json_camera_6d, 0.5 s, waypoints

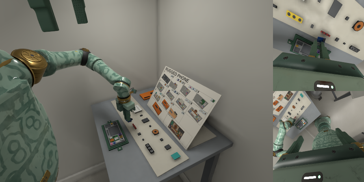R -119 -125 248, 8 86 50, -5 50 -86, 110. L -51 152 799, 9 86 50, 65 33 -69, 11. Base. Camera 603, -8 -86 -50
{"right": {"position": [-0.119, -0.125, 0.248], "rotation": [0.995, -0.045, -0.084, -0.050, 0.504, -0.862], "gripper": 0.110}, "left": {"position": [-0.051, 0.152, 0.799], "rotation": [0.758, -0.384, 0.527, 0.646, 0.333, -0.686], "gripper": 0.011}, "base": [0.000, 0.000, 0.000]}

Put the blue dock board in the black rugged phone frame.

{"right": {"position": [-0.119, -0.125, 0.248], "rotation": [0.995, -0.046, -0.084, -0.050, 0.504, -0.862], "gripper": 0.110}, "left": {"position": [-0.161, 0.169, 0.822], "rotation": [0.904, -0.270, 0.331, 0.420, 0.419, -0.805], "gripper": 0.007}, "base": [0.000, 0.000, 0.000]}
